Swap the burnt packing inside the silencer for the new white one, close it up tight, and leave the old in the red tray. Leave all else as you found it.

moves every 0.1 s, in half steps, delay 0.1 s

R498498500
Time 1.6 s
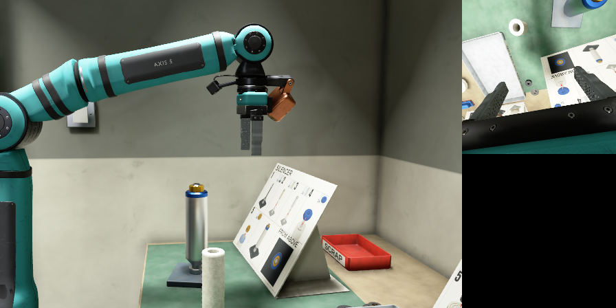C506 R513525490500600500484500599110

E490495
E465483
E434467
E411456
E409455
E431465
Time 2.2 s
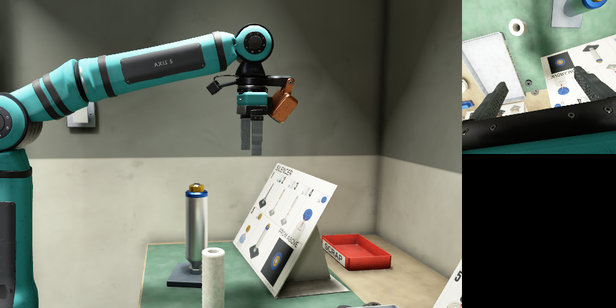C506 R513525490500600500484500599110

hold
hold
hold
hold
hold
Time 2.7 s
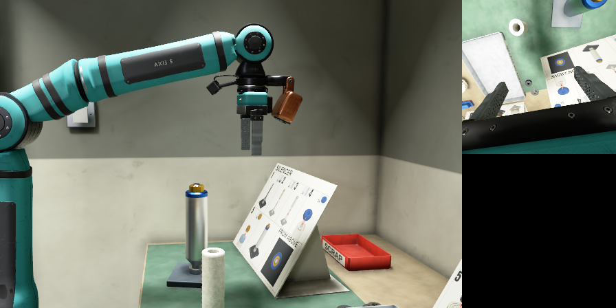C506 R513525490500600500484500599110

hold
R486498512500512500497
R474498522500524500494
R460502534500536500500
R456508540500542500496
R456514542500546500500
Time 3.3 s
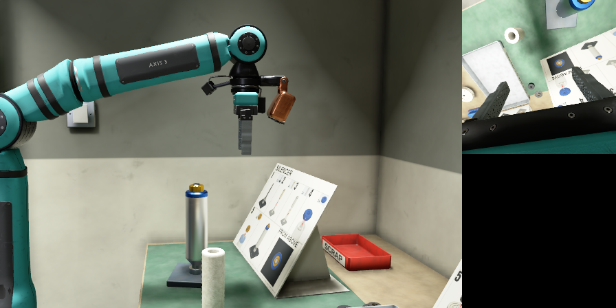C506 R508526494500600500499500600100

R455516543500546500497
R454516542500546500500
R452518542500546500496
R453518542502546500500
R455520542502546499497
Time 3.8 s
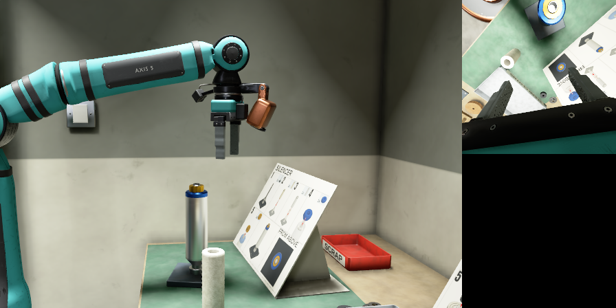C506 R499530504500600500534500594093

R456518541502546499500
R456520542500546500496
R455520542500546500500
R453522541500546500497
R455520540500546500500
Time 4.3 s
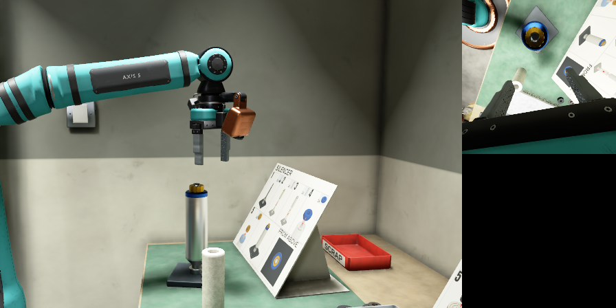C506 R489535513500600500565500576083

R457522539500546500497
R460524536500544500500
R465524530502538501500
R476518520502526501500
hold
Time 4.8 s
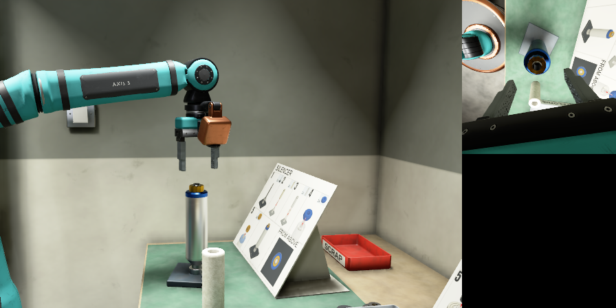C506 R481540521500600500586500551080

hold
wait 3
R496496500
hold
hold
hold
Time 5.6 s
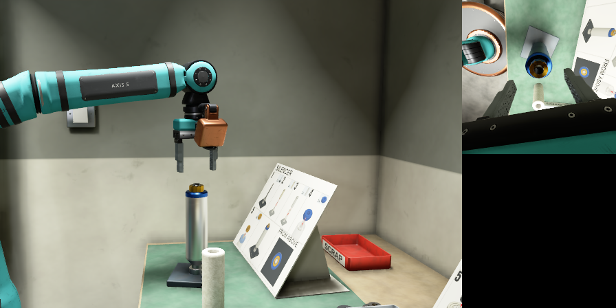C506 R480541522500600500588500548080

hold
R496512500500500500495
R496530500500500500471
R496546500
R497550501501500498493
R497546501
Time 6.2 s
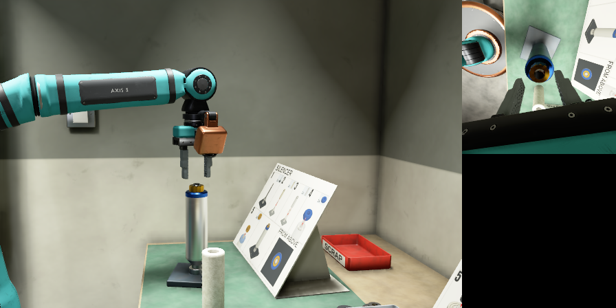C506 R479546522500600500588500548046

R498536499
R498522499
hold
hold
R498498499500500500460
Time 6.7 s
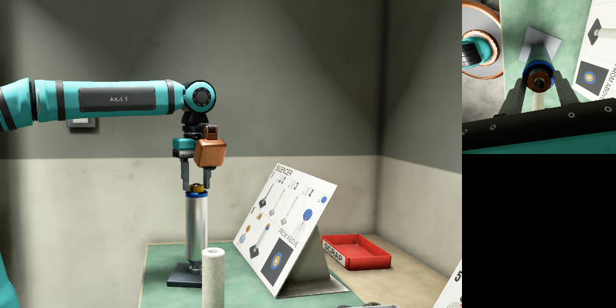C506 R479553522500600500588500548047

R498498499500500500460
R496498498500500500463
R496498498
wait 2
R496498498500456500500
R496498498500410500500
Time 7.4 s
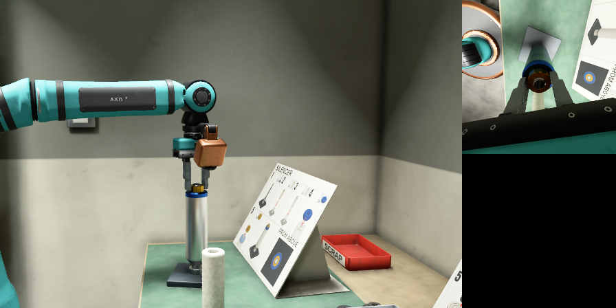C506 R479553522500600500587500548036

R497498498498376499500
R497498497499370499500
R497498500500368500500
R497498499500368500500
R498498499498368500500
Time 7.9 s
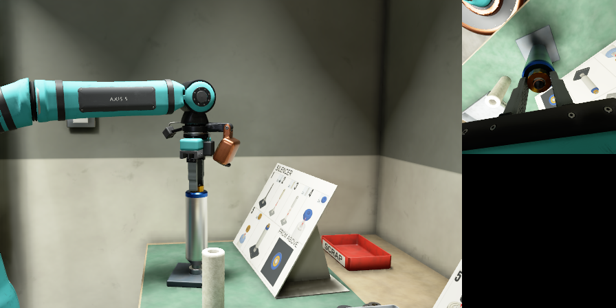C506 R479553522500600500515500599036

R498498498500370500500
R498498500500370500500
R498498499500370500500
R497498501500370500500
R497498500500370500500
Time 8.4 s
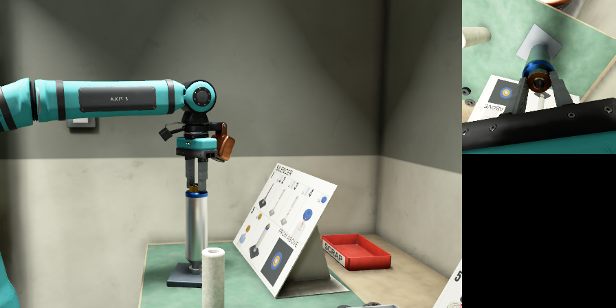C506 R479553522500600500424500565036

R497498500500370500500
R497498499500370500500
R496498501500370500500
R496498500500370500500
R496498499500368500500
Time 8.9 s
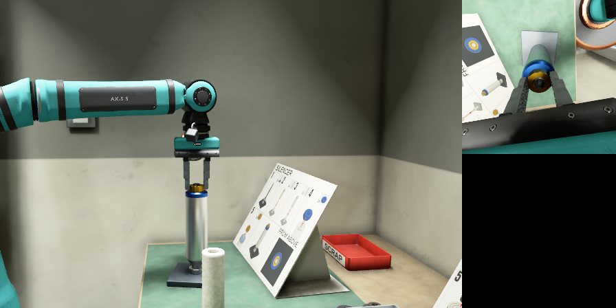C506 R480553522500600500404500472036

R496498500500368500500
R496498499500370500500
R496498501500370500500
R496498501500370500500
R496498500500376500500
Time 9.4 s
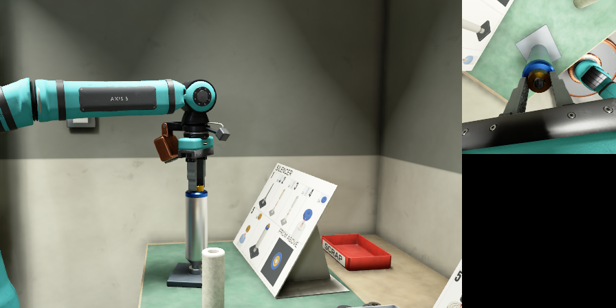C506 R480553522500600500473500404036

R496498499500414500500
hold
hold
hold
hold
R496498499500500500510
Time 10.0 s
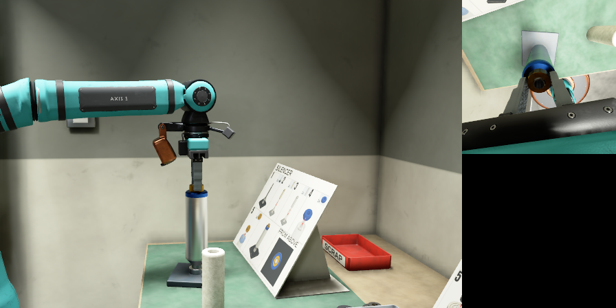C506 R480553522501600500520500402036

R496498499500500500509
hold
hold
R498498500500526502500
R498498500500568500500
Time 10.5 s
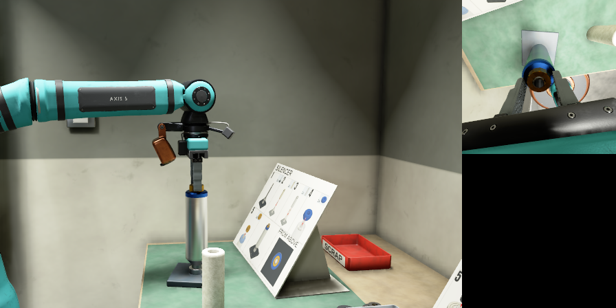C506 R479553522500600500520500402045

R498498500500608500500
R498498500500628500500
R498498498500632500500
R497498499500632500500
R497498499502632499500
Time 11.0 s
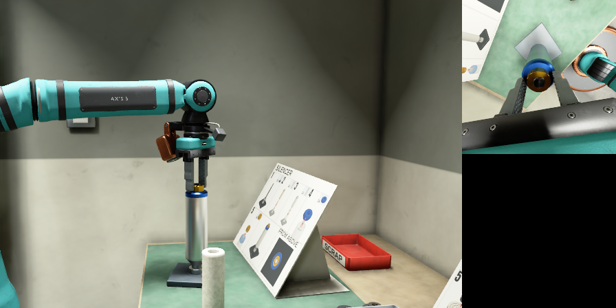C506 R479553522500600500441500419045

R497498500501632499500
R498498499501632498500
R498498499500632500500
R498498500500632500500
R498498500500632500500
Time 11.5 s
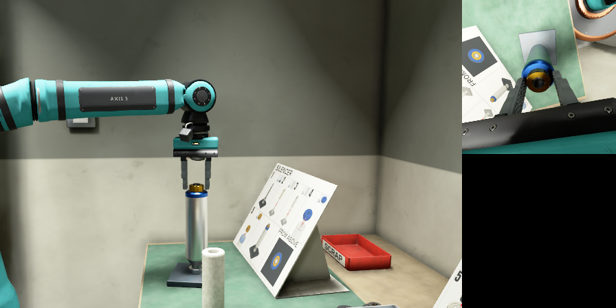C506 R479553522500600500400500508045

R498498498500632500500
R497498499500634500500
R499498498502634499500
R497498500500632497500
R498498499498632499500
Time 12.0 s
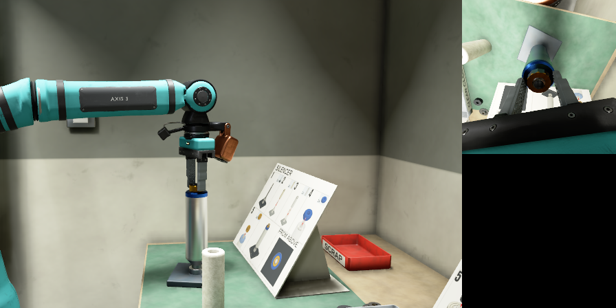C506 R479553522500600500455499589045

R498498499500632500500
R498498500500632500500
R498498500500632500500
R496498499500632500500
R500498500500632500500
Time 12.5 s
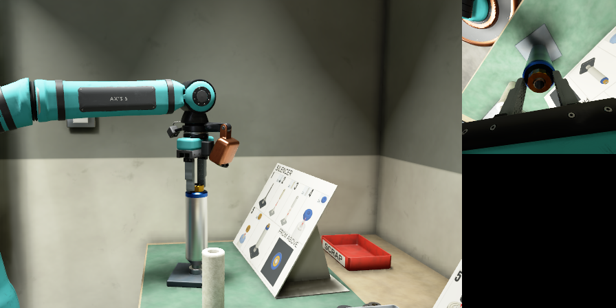C506 R479553522500600500552500585045

R499498498500632500500
R498498499500632500500
R498498499500632500500
R498498499500632500500
R498498500500632500500
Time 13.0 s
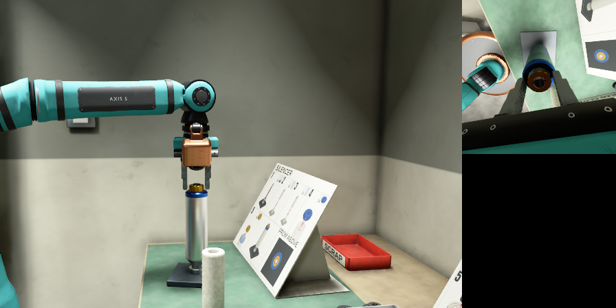C506 R479553522501600500600499500045

R498498500500632502500
R497498499501608502500
R497498499500566500500
hold
R497498500500504500500
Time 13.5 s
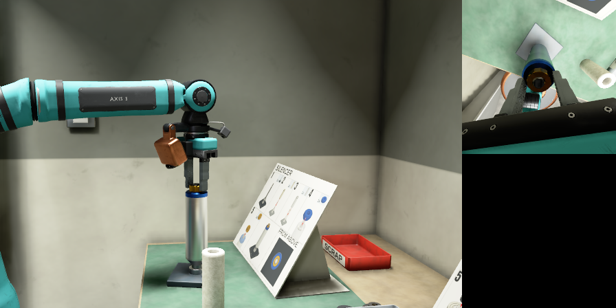C506 R479553522500600500570500429045

R499498499500498500460
R500498500500498500460
R499498499500500500460
R497498500500500500490
R497498500500476500490
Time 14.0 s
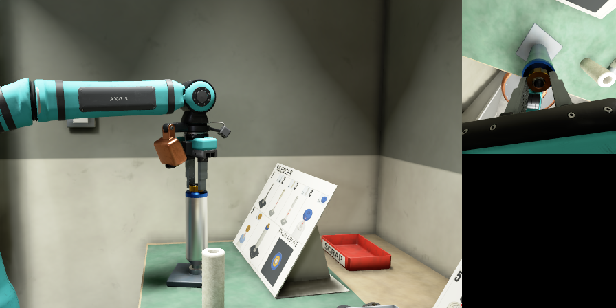C506 R479553522500600500570500429035

R497498500500432500490
R497498500500392500500
R497498500500372500500
R498498501500368500500
R496498501500366500500
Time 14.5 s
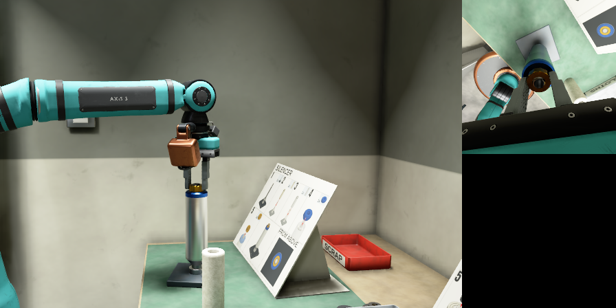C506 R479553522500600500599500483035

R496498500500366500500
R496498501500366500500
R496498501500366500500
R496498500500366500500
R494498500500366500500
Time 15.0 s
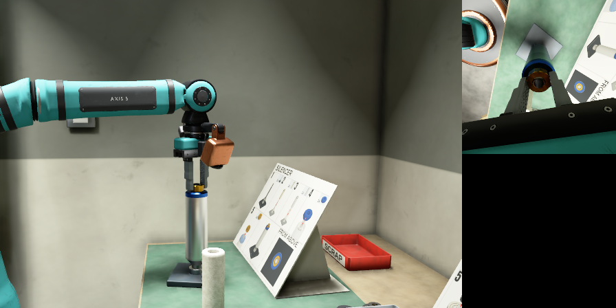C506 R480553522500600500566500575035

R496498501500366500500
R496498500500366500500
R496498499500366500500
R496498500500368500500
R496498499500368500500
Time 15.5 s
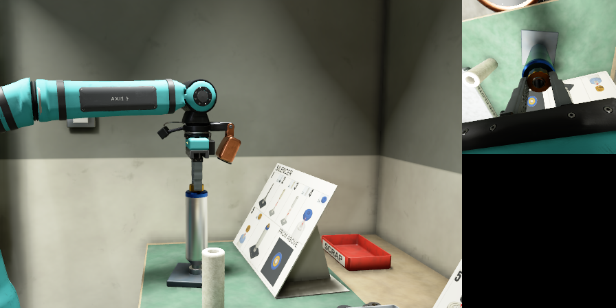C506 R480552522500600500470500595035

R496498498500366500500
R496498499500366500500
R496498498500366500500
R496498498500366500500
R495498498500366500500
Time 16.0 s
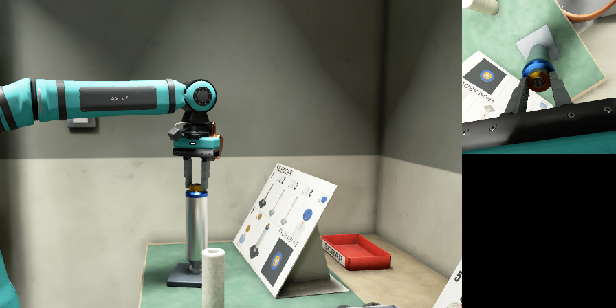C506 R480552522500600500403500525035

R496498499500366500500
R496498498500368500500
R497498497500368500500
R496498498500366500500
R497498498500366500500
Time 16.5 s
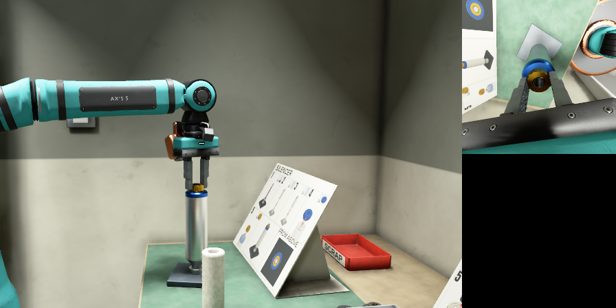C506 R479552522500600500428500431035

R499498498500366500500
R497498499500368500500
R498498499500392500500
R498498498500436500500
R498498500500474500500
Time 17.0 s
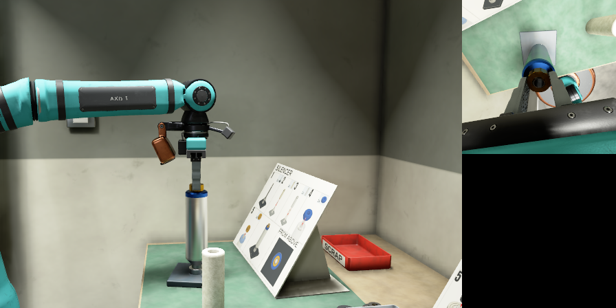C506 R479552522500600500515500401035

hold
hold
hold
R498498500500500500510
hold
hold
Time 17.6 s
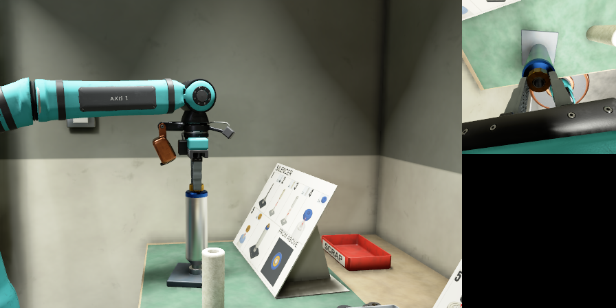C506 R479552522500600500521500402035

hold
R498498500500524500500
R498498500500566500500
R498498500500604500500
R498498498500624500500
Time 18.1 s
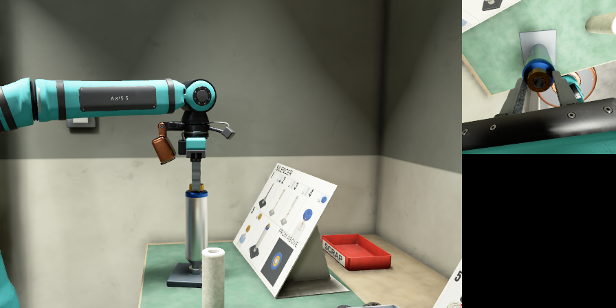C506 R479552522500600500498500400045

R498498498500628500500
R497498499502628499500
R497498499502628499500
R497496500502628499500
R498498499500628500500
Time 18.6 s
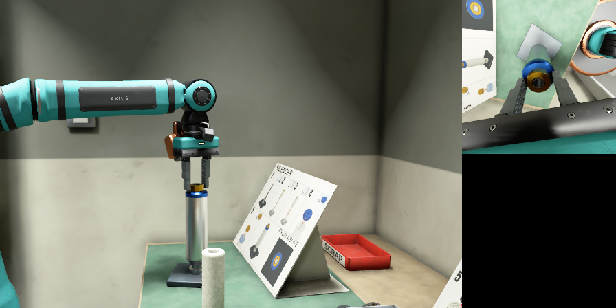C506 R479552522500600500416500446045

R498498499500626500500
R498498499500626500500
R498498500500626498500
R498498500500628498500
R497498499500628500500
